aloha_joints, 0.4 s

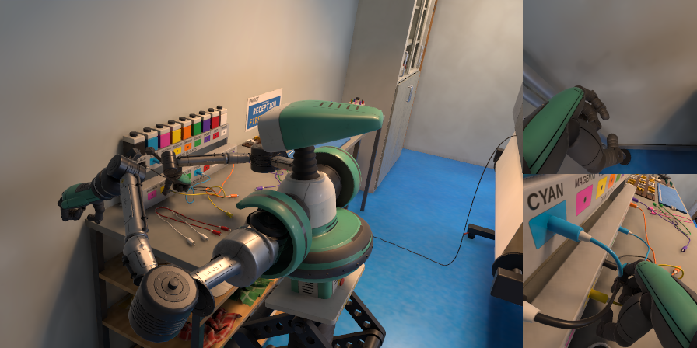R joints 91 24 -86 72 44 -104 141, 657 -198 42, 35 -1 -94, -2 -100 1, 13, tips 17 27 106, 17 68 107, 6 43 74, -10 40 66, -22 40 60. L joints 114 89 -82 128 67 -77 67, 490 339 224, 24 -12 -96, -89 -41 -17, 13, tips 17 -27 107, 17 -67 108, 6 -44 74, -10 -40 66, -21 -39 60. Torso joints 208. Base. Camera -269 937 756, 40 -83 -39, -88 -47 9
[1.991, 1.558, -1.430, 2.229, 1.163, -1.339, 1.172, 0.13, 0.017, -0.027, 0.107, 0.017, -0.067, 0.108, 0.006, -0.044, 0.074, -0.010, -0.040, 0.066, -0.021, -0.039, 0.060, 1.593, 0.420, -1.502, 1.253, 0.760, -1.821, 2.468, 0.14, 0.017, 0.027, 0.106, 0.017, 0.068, 0.107, 0.006, 0.043, 0.074, -0.010, 0.040, 0.066, -0.022, 0.040, 0.060, 0.208, 0.000, 0.000, 0.000]

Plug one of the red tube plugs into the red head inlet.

[1.996, 1.557, -1.425, 2.227, 1.167, -1.344, 1.170, 0.14, 0.017, -0.027, 0.106, 0.017, -0.067, 0.107, 0.006, -0.044, 0.074, -0.010, -0.040, 0.065, -0.021, -0.039, 0.059, 1.671, 0.591, -1.491, 1.624, 0.817, -1.959, 2.454, 0.14, 0.017, 0.027, 0.107, 0.017, 0.067, 0.107, 0.006, 0.043, 0.074, -0.010, 0.040, 0.066, -0.022, 0.040, 0.060, 0.206, 0.000, 0.000, 0.000]
